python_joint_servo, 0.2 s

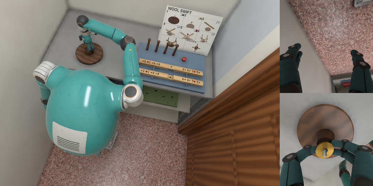R joints 127 9 -71 70 -87 94 36, 428 190 874, -1 1 -100, -62 -79 0, 21, tips 0 -20 127, 12 19 129, -12 18 129. L joints 23 21 -126 37 -20 -16 -131, -166 299 233, -27 -2 -96, -18 -98 7, 126, tips 0 75 145, 12 -74 147, -12 -74 147. Torso joints 354. Base. Camera -283 -289 1873, 44 3 -90, 29 -95 11
right.servo_j([2.209, 0.164, -1.235, 1.224, -1.514, 1.643, 0.634])
right.gripper.move(0.021)
right.move_thumb(0.000, -0.020, 0.127)
right.move_index(0.012, 0.019, 0.129)
right.move_middle(-0.012, 0.018, 0.129)
left.servo_j([0.401, 0.360, -2.199, 0.654, -0.351, -0.284, -2.293])
left.gripper.move(0.126)
left.move_thumb(0.000, 0.075, 0.145)
left.move_index(0.012, -0.074, 0.147)
left.move_middle(-0.012, -0.074, 0.147)
torso.move(0.354)
base.move(0.000, 0.000, 0.000)

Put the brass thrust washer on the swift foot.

right.servo_j([2.209, 0.164, -1.235, 1.221, -1.516, 1.640, 0.631])
right.gripper.move(0.016)
right.move_thumb(0.000, -0.018, 0.126)
right.move_index(0.012, 0.016, 0.128)
right.move_middle(-0.012, 0.015, 0.128)
left.servo_j([0.401, 0.361, -2.198, 0.653, -0.352, -0.283, -2.293])
